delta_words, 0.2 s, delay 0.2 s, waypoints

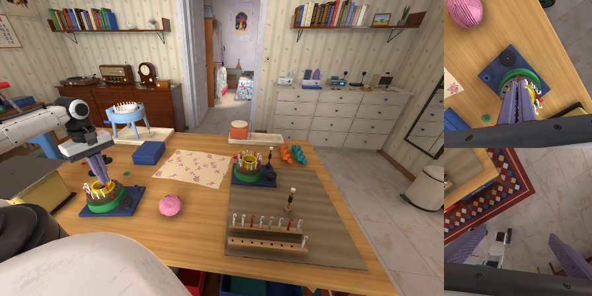R 434 189 -16, 0 100 0, 70 0 -72, 128. L -418 423 475, 0 100 -1, -54 -1 -84, 3. Base. Head 46 32. Camera 573, 0 52 85, 100 0 0

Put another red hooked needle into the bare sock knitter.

R right 0 L right 1 down 11 tipaway 0 close 3 B500500500 E499500
